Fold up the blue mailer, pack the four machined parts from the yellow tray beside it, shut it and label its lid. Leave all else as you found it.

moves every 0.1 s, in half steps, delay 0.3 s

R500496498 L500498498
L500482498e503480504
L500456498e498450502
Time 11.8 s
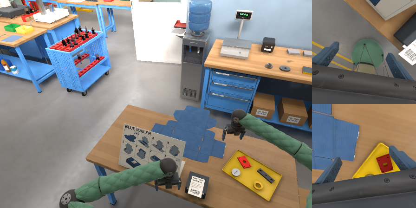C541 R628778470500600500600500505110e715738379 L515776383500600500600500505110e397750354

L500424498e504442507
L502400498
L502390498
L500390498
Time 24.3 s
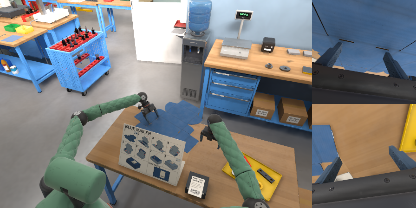C541 R588777459500600500584500446110e608737334 L493800543542582460569500573096e358754504

R440400435 L388468439527556505500
R442402436 L383482438527560505500e425482483
R442400436 L383482438527560505500
R442400434e498462488 L383478438527560505500
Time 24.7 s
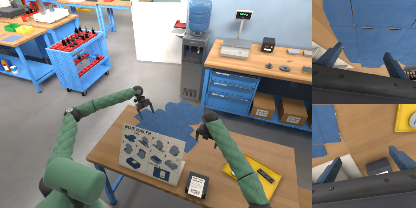C541 R576757446501600501584500446110e609730327 L480782536531587463584493554096e347744503

R441402432e496460491 L383482436527560505500
R442404436e496460491 L382480434528562507500
R448414443e495462495 L385482438528560507500
R460430453e493458493 L390484439527558505500
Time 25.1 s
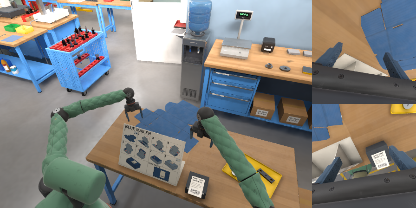C541 R564737433501600500584500446110e609722322 L456779523515595472599488512096e328740497

R470448465e492454489 L395484444526554505500
R484472481 L417484454519542504500
L442488467513530503500
L472496481507516503500
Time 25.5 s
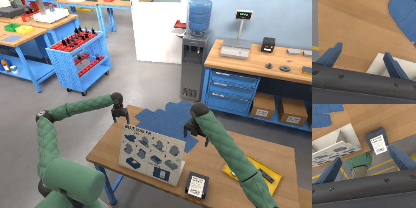C541 R553719421500600500584500446110e608713318 L431776511504599489594493468096e307737488

R504500499
L499498496
hold
hold
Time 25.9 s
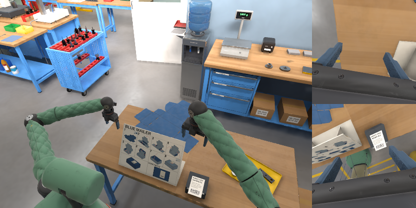C541 R551716419500600500584500446110e607709316 L418774504500600500585500447096e296737481

hold
R499496496 L502496498
R499494494 L504496497
hold
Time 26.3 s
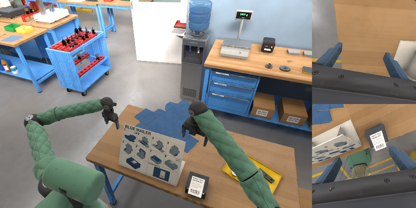C541 R551716419500600500584500446110e607709317 L418774504500600500585500447096e295737480

hold
hold
B500501500
B499504499
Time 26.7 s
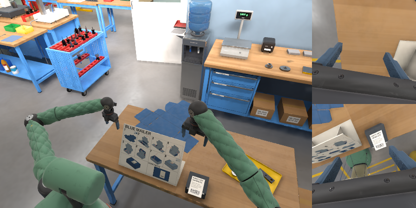C541 R551715418500600500584500446110e607709316 L418774504500600500585500447096e296737481

B498508498
B497513496
B496519495
B494524494
B493529492
